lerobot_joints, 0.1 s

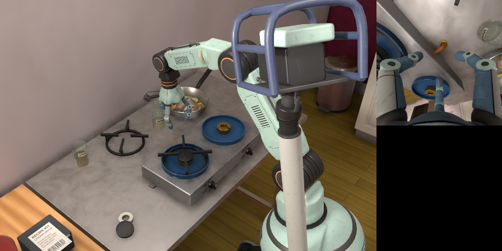R joints 19 21 85 2 68 63, 469 -164 133, -9 0 -100, 14 -99 -1, 73, tips 0 -44 147, 38 22 146, -38 22 147. Torso joints 163. Base. Camera -163 1000 1137, 35 -71 -62, -90 -44 -1
{"j1.pos": 18.6, "j2.pos": 21.4, "j3.pos": 85.1, "j4.pos": 2.0, "j5.pos": 68.1, "j6.pos": 62.9, "grip.pos": 51, "thumb_x.pos": 0.0, "thumb_y.pos": -44.5, "thumb_z.pos": 146.5, "index_x.pos": 38.3, "index_y.pos": 21.9, "index_z.pos": 146.4, "middle_x.pos": -38.1, "middle_y.pos": 22.5, "middle_z.pos": 146.9, "t1.pos": 162.9, "forward.pos": 0.0, "left.pos": 0.0, "turn_left.pos": 0.0}

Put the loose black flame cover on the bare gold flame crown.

{"j1.pos": 14.3, "j2.pos": 22.4, "j3.pos": 83.1, "j4.pos": 0.2, "j5.pos": 69.5, "j6.pos": 54.4, "grip.pos": 51, "thumb_x.pos": 0.0, "thumb_y.pos": -44.5, "thumb_z.pos": 146.5, "index_x.pos": 38.2, "index_y.pos": 22.3, "index_z.pos": 146.5, "middle_x.pos": -38.0, "middle_y.pos": 22.5, "middle_z.pos": 147.0, "t1.pos": 162.9, "forward.pos": 0.0, "left.pos": 0.0, "turn_left.pos": 0.0}
